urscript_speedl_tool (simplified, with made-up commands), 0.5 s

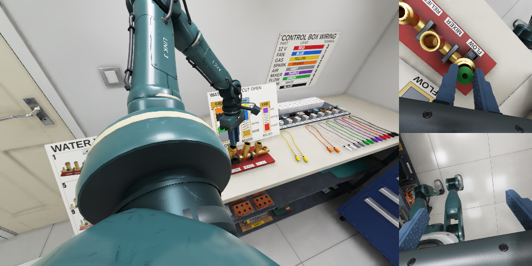R 355 165 -259, 0 100 0, 33 0 -95, 110. L 145 383 435, 19 96 -19, -67 -1 -75, 22. Base. Head 71 38. Camera 533, 0 62 79, 100 0 0

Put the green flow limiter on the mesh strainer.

right: speedl(in_tool([0.000, 0.000, 0.000, 0.00, 0.00, 0.00]), a=5)
right: rq_move(0)
left: speedl(in_tool([-0.004, 0.000, 0.015, 0.00, 0.00, 0.00]), a=5)
left: rq_move(222)
set_base([0.000, 0.000, 0.000])
set_head([0.00, 0.00])
